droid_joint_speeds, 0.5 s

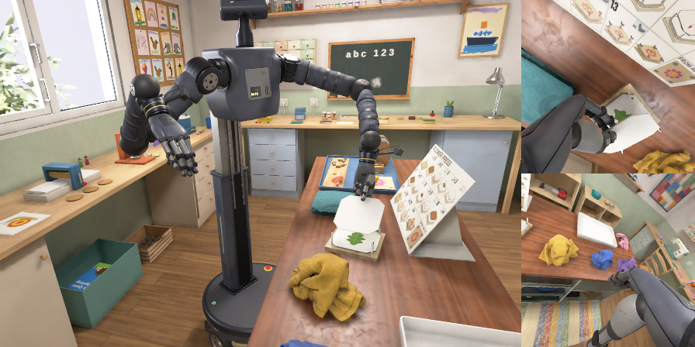R joints -23 47 56 123 68 -93 -4, 345 -504 370, 0 0 -100, 100 0 0, 96, tips 15 -12 123, 21 106 124, 4 106 125, -13 107 122, -28 104 102. L joints 70 35 -106 83 88 -38 152, 555 74 135, 25 -85 -47, 13 -45 88, 0, tips 15 -40 124, 24 -52 125, 6 -53 125, -10 -43 56, -22 -42 51. Torso joints 871. Base. Camera 1084 -905 629, -69 64 -34, 69 72 -5

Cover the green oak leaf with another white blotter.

[0.00, 0.00, 0.00, 0.00, 0.00, 0.00, 0.00, 0.00, 0.000, 0.000, 0.000, 0.000, 0.000, 0.000, 0.000, 0.000, 0.000, 0.000, 0.000, 0.000, 0.000, 0.000, 0.000, -0.04, -0.06, 0.01, -0.08, 0.00, 0.02, -0.01, 1.00, 0.000, 0.000, 0.000, 0.000, 0.000, 0.000, 0.000, 0.000, 0.000, 0.000, 0.000, 0.000, 0.000, 0.000, 0.000, 0.000, 0.000, 0.000, 0.000]
